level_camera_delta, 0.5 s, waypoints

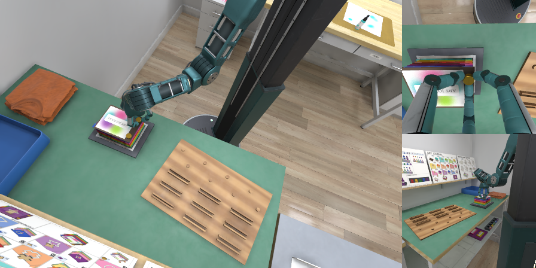R -143 764 423, 0 100 0, 62 0 -78, 20, tips 0 -19 152, 16 9 152, -15 9 152. Base. Camera 863, 14 89 44, 99 -15 0

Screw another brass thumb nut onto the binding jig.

R501500500499378500492t500501500i497498499m503498499 B500500500
